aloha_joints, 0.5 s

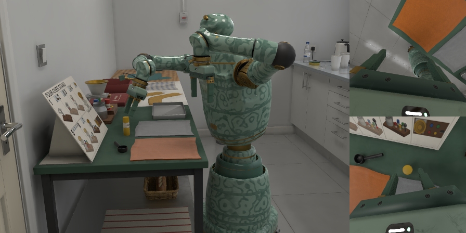R joints 110 12 -91 89 102 -101 108, 603 -1 105, 43 1 -90, 3 -100 0, 54. L joints 159 68 -122 118 157 -122 89, 418 333 214, 0 0 -100, 0 -100 0, 110. Torso joints 206. Base. Camera 1085 1500 492, -41 -87 -25, -90 43 -2
[2.768, 1.181, -2.126, 2.062, 2.747, -2.123, 1.548, 1.00, 1.914, 0.205, -1.591, 1.547, 1.774, -1.763, 1.884, 0.49, 0.206, 0.000, 0.000, 0.000]

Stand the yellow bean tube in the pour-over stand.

[2.768, 1.181, -2.127, 2.062, 2.747, -2.123, 1.548, 1.00, 1.829, 0.184, -1.602, 1.461, 1.662, -1.687, 1.804, 0.49, 0.206, 0.000, 0.000, 0.000]
